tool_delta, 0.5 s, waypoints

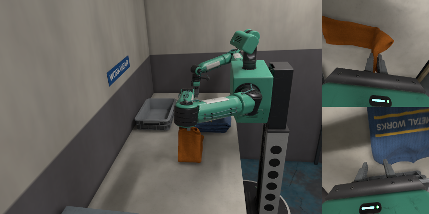R 221 826 1923, 0 100 0, -20 0 -98, 45. L 97 780 1326, -2 100 -9, -19 -9 -98, 11. Base. Camera 1016, -4 43 90, 100 9 0

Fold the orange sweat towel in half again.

R500500500 L500422503492500500495 B500500500
